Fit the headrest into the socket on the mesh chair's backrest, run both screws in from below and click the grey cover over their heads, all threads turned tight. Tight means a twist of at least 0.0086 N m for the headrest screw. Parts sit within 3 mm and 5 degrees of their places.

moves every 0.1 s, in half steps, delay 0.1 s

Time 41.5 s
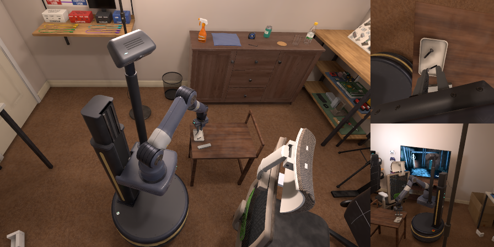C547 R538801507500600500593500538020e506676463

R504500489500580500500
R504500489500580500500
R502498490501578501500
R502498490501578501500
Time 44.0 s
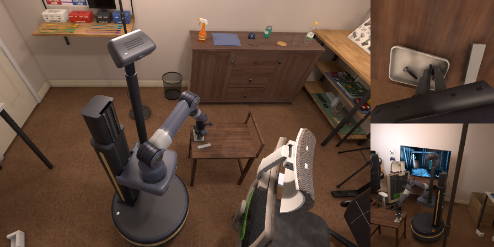C547 R538819502500600500558500418013e511687466

hold
hold
hold
hold
R499496501500510500500
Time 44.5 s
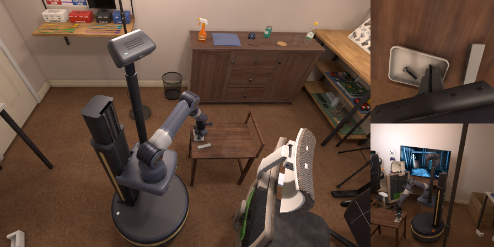C547 R538818502500600500558500418004e511687466

R498494504500522500500
R498496504500532500500
R500500503500534500500
R500502503500524500500
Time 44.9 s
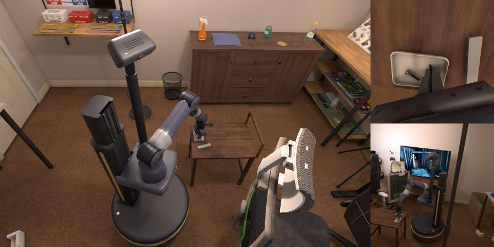C547 R538818503500600500542500409004e511687466

R499502501501512499500
R499500499501506499500
R499498499500502500519
hold
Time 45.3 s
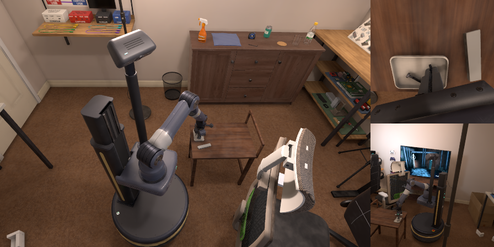C547 R538818503501600500533500406004e511687467

R500500500
hold
hold
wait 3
R488498495501500501496
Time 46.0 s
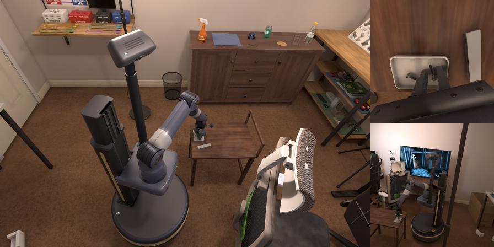C547 R538819503500600500533500406023e511688467

R478498490
R475498490
R479498492
R488498495
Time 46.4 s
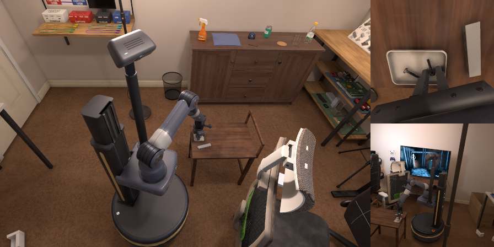C547 R535819501500600500533500406019e510686467

R495498497
hold
R499500499
R499500499500500500481
hold
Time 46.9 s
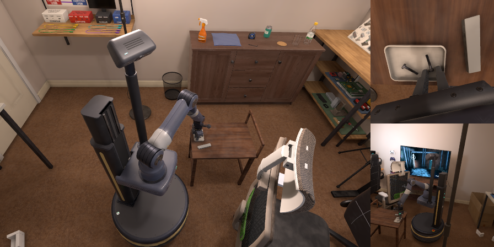C547 R533818501500600500533500406019e509685467

hold
hold
hold
hold
R500464500
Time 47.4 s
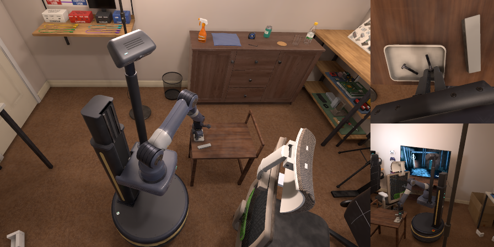C547 R533819501500600500533500406011e509685467

R503426497501502499500
R511402477509504492500
R524398449516506485500
R541416416525512478500
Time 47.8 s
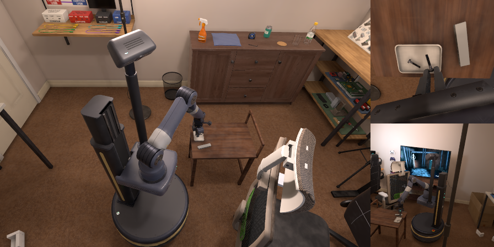C547 R534805499502600503532502405011e506674461

R552446398529516472500
R539468420523514477500
R518484460511508488500
R510492478503504492500
